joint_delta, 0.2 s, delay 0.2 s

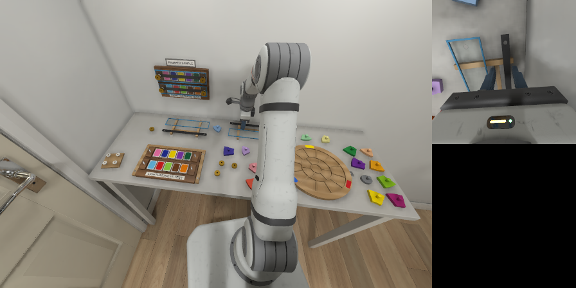R joints 11 36 97 -1 41 98, 638 -111 844, 11 -3 -99, 95 -30 11, 36. Torso joints 415. Base. Camera 1 138 1444, 65 -10 -75, -15 -99 0

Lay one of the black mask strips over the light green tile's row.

R500501500500498500474 B500500500
